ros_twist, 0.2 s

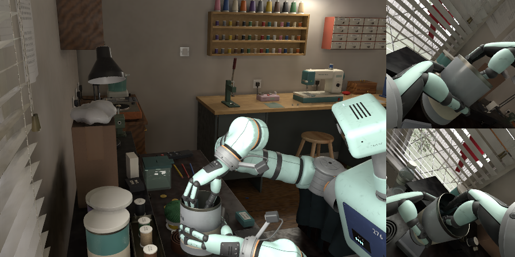R 594 -49 136, 14 5 -99, 98 13 15, 15, tips 12 26 105, 18 53 106, 3 54 106. L 593 -44 99, 22 -98 0, -98 -22 -1, 81, tips 13 12 103, 17 -88 104, 3 -86 106. Camera 789 618 539, -24 -92 -29, -97 25 2

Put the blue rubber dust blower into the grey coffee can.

right_twist: {linear: {x: 0.001, y: -0.002, z: 0.003}, angular: {x: 0.00, y: 0.00, z: 0.00}}
right_gripper: {position: 0.017}
right_thumb: {thumb_x: 0.000, thumb_y: 0.000, thumb_z: 0.000}
right_index: {index_x: 0.000, index_y: 0.000, index_z: 0.000}
right_middle: {middle_x: 0.000, middle_y: 0.000, middle_z: 0.000}
left_twist: {linear: {x: 0.000, y: 0.000, z: 0.000}, angular: {x: 0.00, y: 0.00, z: 0.00}}
left_gripper: {position: 0.071}
left_thumb: {thumb_x: 0.000, thumb_y: 0.000, thumb_z: 0.000}
left_index: {index_x: 0.000, index_y: 0.000, index_z: 0.000}
left_middle: {middle_x: 0.000, middle_y: 0.000, middle_z: 0.000}
